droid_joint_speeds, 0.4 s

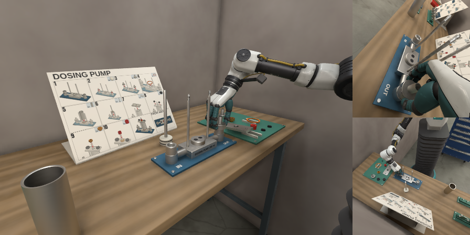R joints 11 35 92 66 -82 -55, 444 -343 892, 0 0 -100, 53 85 0, 38, tips 15 19 124, 24 71 125, 6 72 125, -10 40 65, -22 39 59. Torso joints 443. Base. Camera 305 280 1133, 43 -84 -33, -89 -45 -1

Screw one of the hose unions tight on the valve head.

[-0.44, -0.24, 0.53, -1.31, 0.54, 1.95, 0.78, 0.005, 0.038, -0.018, -0.003, -0.019, -0.008, -0.001, -0.021, -0.009, 0.000, 0.000, -0.007, 0.001, 0.001, -0.006, 0.000, 0.000, 0.000, 0.000]
